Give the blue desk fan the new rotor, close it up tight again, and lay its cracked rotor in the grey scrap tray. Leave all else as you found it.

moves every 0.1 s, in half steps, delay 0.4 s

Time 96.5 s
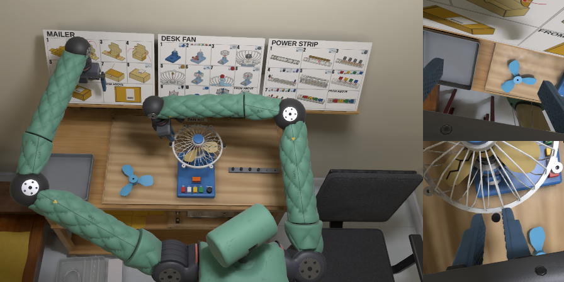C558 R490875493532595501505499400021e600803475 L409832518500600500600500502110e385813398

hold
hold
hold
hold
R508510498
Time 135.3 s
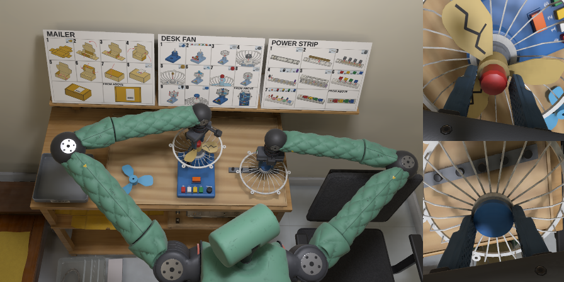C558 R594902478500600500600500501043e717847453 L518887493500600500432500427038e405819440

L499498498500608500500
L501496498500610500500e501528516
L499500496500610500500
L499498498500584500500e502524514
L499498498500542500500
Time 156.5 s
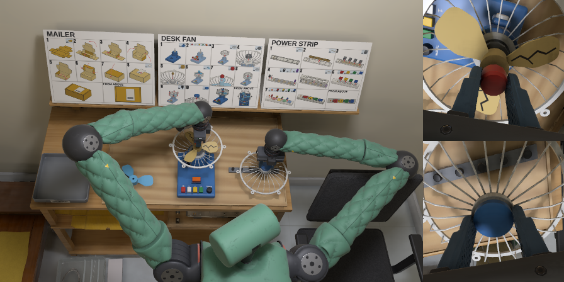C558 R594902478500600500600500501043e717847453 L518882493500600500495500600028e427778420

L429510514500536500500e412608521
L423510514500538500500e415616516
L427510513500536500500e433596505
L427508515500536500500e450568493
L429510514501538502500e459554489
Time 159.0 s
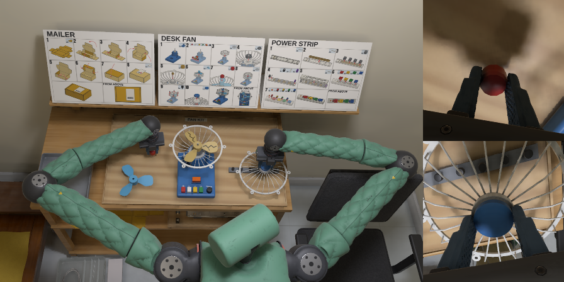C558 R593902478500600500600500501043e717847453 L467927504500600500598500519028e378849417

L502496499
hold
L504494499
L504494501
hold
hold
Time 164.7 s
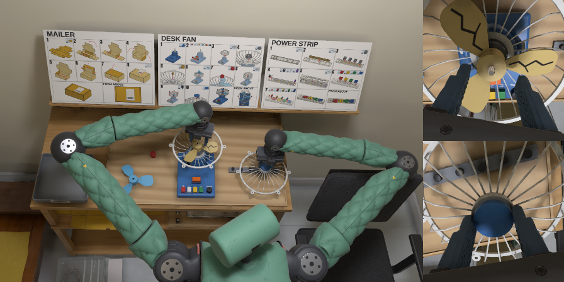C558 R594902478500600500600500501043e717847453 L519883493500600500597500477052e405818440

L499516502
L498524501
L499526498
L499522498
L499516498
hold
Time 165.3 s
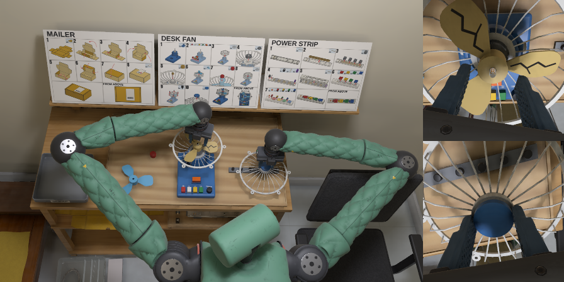C558 R594902478500600500600500501043e717847453 L518885493500600500597500477052e405819440

L499500498
L499498498500500500460
L499498498500500500460
L499498498500500500460
L499496498502500499461
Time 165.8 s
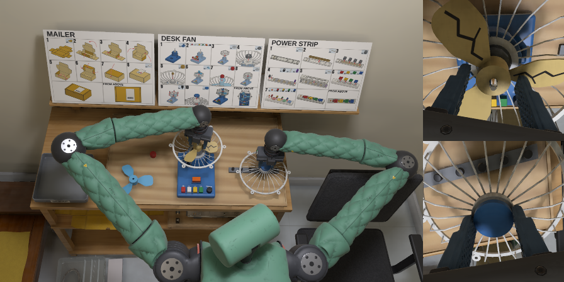C558 R594902478500600500600500501043e717847453 L518890494500600500597500477052e404822441

hold
hold
L501498498
hold
hold
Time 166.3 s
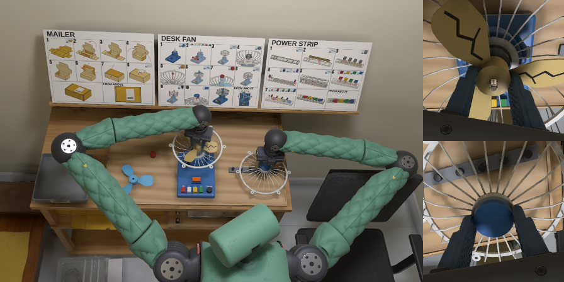C558 R594902478500600500600500501043e717847453 L518890494500600500597500477036e404822441

hold
hold
L499482498e507494504
L499464498e508486500
L499446498e507482496
L499438496e510484497
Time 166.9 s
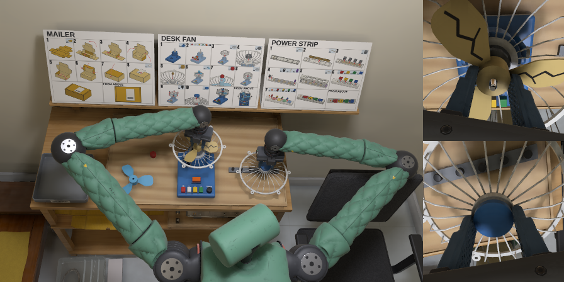C558 R594902478500600500600500501043e717847453 L518890494500600500597500477036e404822441

L499440496e508486498
L497450497e508486498
L487466498
L474482495
L454498490
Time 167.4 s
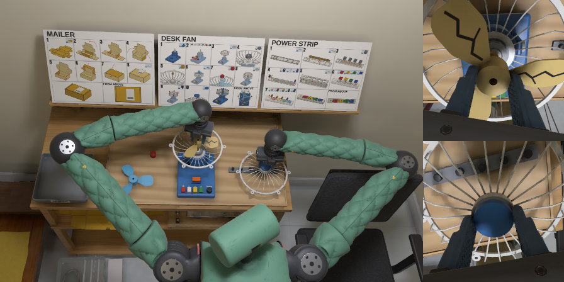C558 R594902478500600500600500501043e717847453 L518879493500600501597500477036e405818439

L432508486
L413514486e445542453
L399518483e440546442
L397518482e439552440
L395518482499500502500e439558439
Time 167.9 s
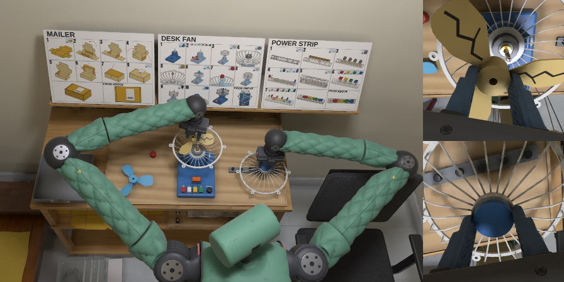C558 R594902478500600500600500501043e717847453 L513874493500600501597500477036e401818434

L395520482e444558437
L398520484e450556435
L399518483e452562435
L399520483e458560435
L397522482e462560432
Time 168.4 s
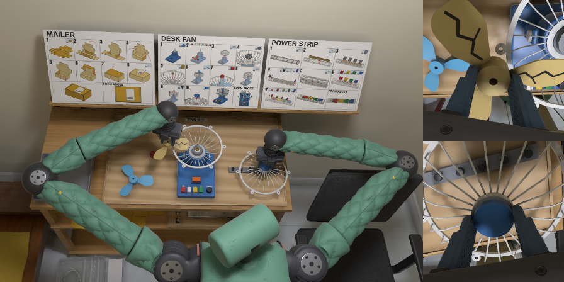C558 R593902478500600500600500501043e717847453 L484879488500600500597500477036e383831416

L397522482e466562433
L399524483e471560435
L399526483e475560436
L399526483e480558439
L399528483e485554442
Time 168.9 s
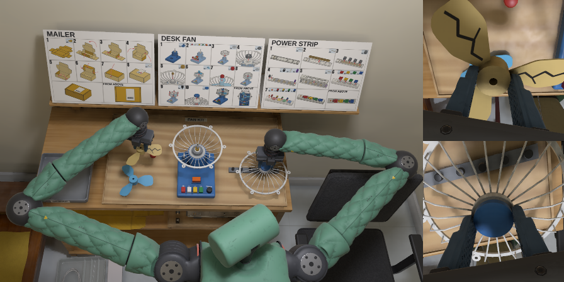C558 R593902478500600500600500501043e717847453 L456886483500600500597500477036e370848395

L399528483
L402528484
L402530484
L402530484
L401532483
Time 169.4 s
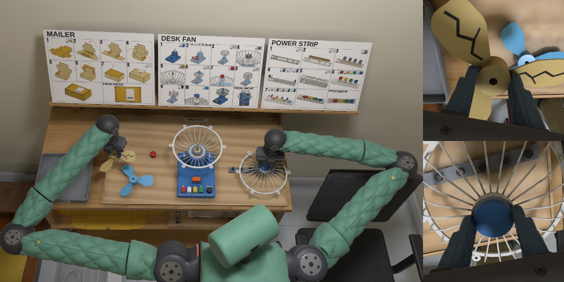C558 R593902478500600500600500501043e717848452 L428894479500600500597500477036e364865376

L404530484
L401532483
L404530484
L409530487e503528474
L419528488
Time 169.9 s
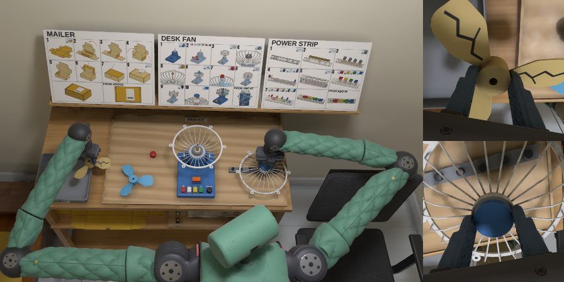C558 R593902478500600500600500501043e717848452 L401903475500600500597500477036e363879360

L438528489
L458530491
L478528496
L493524498
L499512498
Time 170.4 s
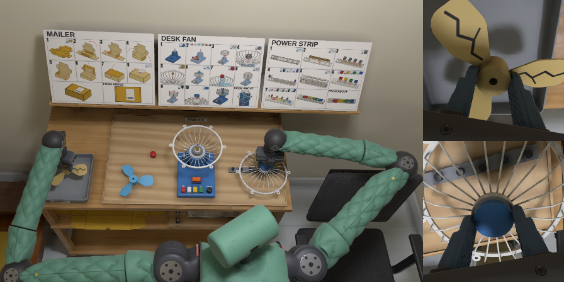C558 R593902478500600500600500501043e717848452 L378912471500600500597500477036e364888350

hold
hold
hold
hold
hold
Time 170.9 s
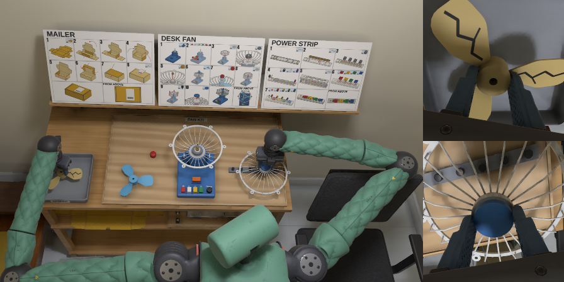C558 R593902478500600500600500501043e717848452 L372919470500600500597500477036e364890347

L504494499
hold
L504496499
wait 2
L501508498
L501522498
L501536498
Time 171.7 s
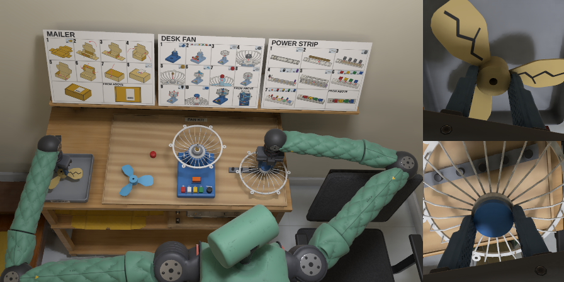C558 R593902478500600500600500501043e717848452 L372919470500600500597500477036e364890347

L501540498e500502500
L503534497e501506502
L504520499502500499500
L502508499
hold
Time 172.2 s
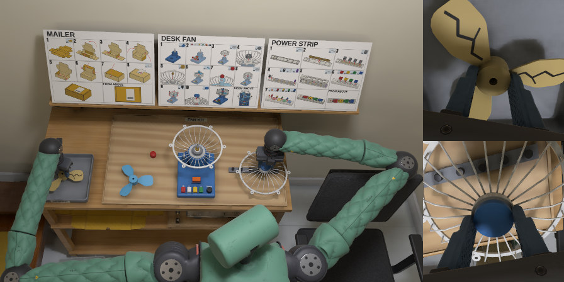C558 R593902478500600500600500501043e717848452 L372926470500600500597500477036e364890346

hold
L501496498500500500517
hold
hold
hold
hold
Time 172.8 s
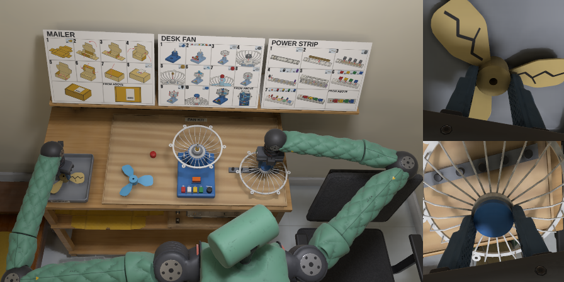C558 R593902478500600500600500501043e717848452 L372930470500600500597500477036e364892345

hold
L501488498
L501476498
L506466498
L515464500
L530470497
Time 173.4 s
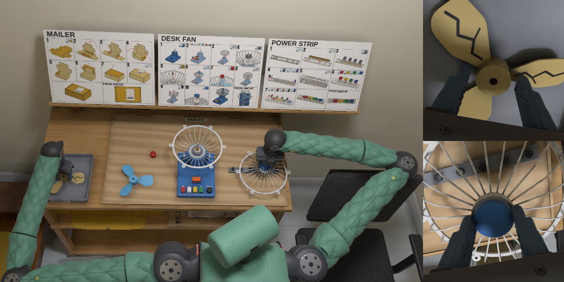C558 R593902478500600500600500501043e717848452 L372930470500600500597500477053e364892345

L551480496
L572486496
L589488497e497488526
L601488496e497484532
L605488497e496476537
